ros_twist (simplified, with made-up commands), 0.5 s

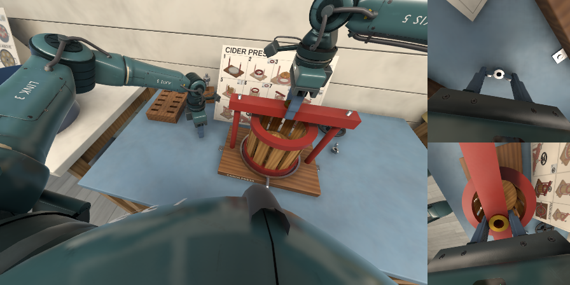R 477 -95 953, -1 -1 -100, 100 0 -1, 40. L 537 192 739, 0 -1 -100, -86 -52 0, 53. Base. Head 14 51. Camera 103 19 1220, 61 16 -77, 25 -97 0

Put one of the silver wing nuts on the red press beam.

right_twist: {linear: {x: -0.002, y: -0.001, z: 0.002}, angular: {x: 0.00, y: 0.00, z: -0.02}}
right_gripper: {position: 0.058}
left_twist: {linear: {x: -0.003, y: -0.043, z: 0.147}, angular: {x: 0.00, y: 0.01, z: 0.56}}
left_gripper: {position: 0.043}
cmd_vel: {linear: {x: 0.000, y: 0.000}, angular: {z: 0.000}}
head: {pan: 0.00, tilt: 0.00}
